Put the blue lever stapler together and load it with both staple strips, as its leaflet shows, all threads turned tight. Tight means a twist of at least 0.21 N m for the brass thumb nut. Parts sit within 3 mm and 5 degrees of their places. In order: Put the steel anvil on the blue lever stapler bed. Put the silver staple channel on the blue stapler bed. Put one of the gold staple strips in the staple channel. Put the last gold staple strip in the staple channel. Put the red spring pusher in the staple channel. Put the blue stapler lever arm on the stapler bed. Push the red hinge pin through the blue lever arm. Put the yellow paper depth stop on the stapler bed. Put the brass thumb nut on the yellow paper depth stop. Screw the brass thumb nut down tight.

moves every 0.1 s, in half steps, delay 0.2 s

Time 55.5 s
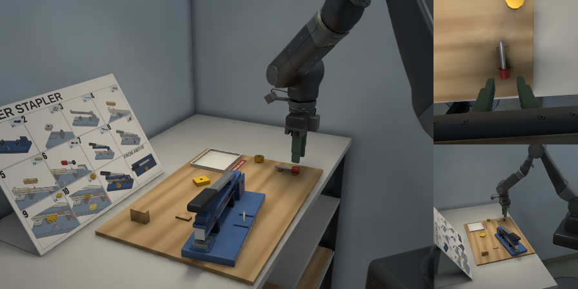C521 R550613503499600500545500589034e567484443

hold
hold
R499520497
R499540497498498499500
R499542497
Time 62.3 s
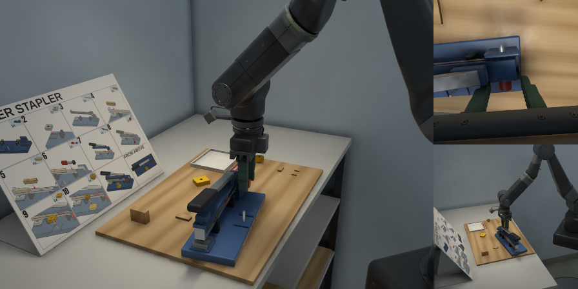C521 R514611463500600500532500595047e551480419

R503462499
R496440505
R483428517
R467440530502514501500
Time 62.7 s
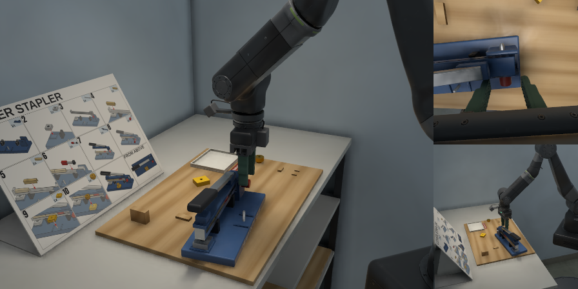C521 R514605464500600500532500595047e553478418

R457470539502540505500
R449500547503558508500
R441518556505564509500
R439528556506564507500
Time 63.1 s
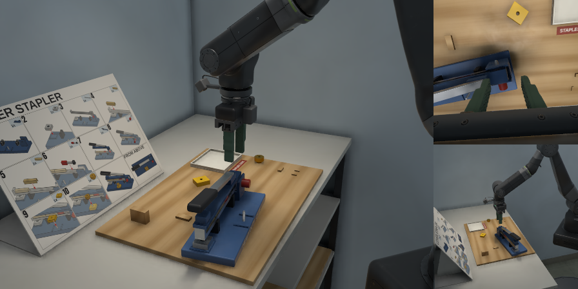C521 R506596471498600501550500587047e555476417

R446532550508564507500
R455538543509552506500
R462544537505530504500
R469546529501514503500
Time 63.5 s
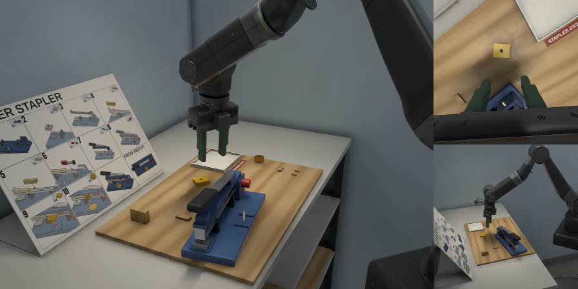C521 R493602483495600508585500553047e546485424

R485542516
R496528505
R500510500
hold
